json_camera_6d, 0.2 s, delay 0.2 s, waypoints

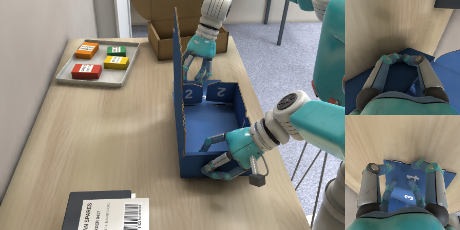R 55 -108 1042, -30 86 41, 75 47 -46, 41, tips 0 -29 123, 32 0 123, 0 25 122, -28 0 123. L 74 110 742, -72 51 47, -50 11 -86, 13, tips 0 7 122, 6 0 122, 0 -20 120, -19 0 121. Base. Camera 573, 0 -79 -61
{"right": {"position": [0.055, -0.108, 1.042], "rotation": [0.594, -0.167, 0.787, 0.748, 0.474, -0.465], "gripper": 0.041, "thumb": [0.000, -0.029, 0.123], "index": [0.032, 0.000, 0.123], "middle": [0.000, 0.025, 0.122], "ring": [-0.028, 0.000, 0.123]}, "left": {"position": [0.074, 0.110, 0.742], "rotation": [0.492, 0.852, -0.177, -0.495, 0.107, -0.862], "gripper": 0.013, "thumb": [0.000, 0.007, 0.122], "index": [0.006, 0.000, 0.122], "middle": [0.000, -0.020, 0.120], "ring": [-0.019, 0.000, 0.121]}, "base": [0.000, 0.000, 0.000]}

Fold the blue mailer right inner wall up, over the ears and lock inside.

{"right": {"position": [0.059, -0.106, 1.036], "rotation": [0.598, -0.160, 0.786, 0.748, 0.463, -0.475], "gripper": 0.049, "thumb": [0.000, -0.029, 0.123], "index": [0.026, 0.000, 0.123], "middle": [0.000, 0.034, 0.124], "ring": [-0.028, 0.000, 0.123]}, "left": {"position": [0.074, 0.124, 0.750], "rotation": [0.465, 0.867, -0.177, -0.492, 0.087, -0.866], "gripper": 0.000, "thumb": [0.000, -0.001, 0.118], "index": [-0.006, 0.000, 0.115], "middle": [0.000, -0.013, 0.118], "ring": [-0.012, 0.000, 0.118]}, "base": [0.000, 0.000, 0.001]}
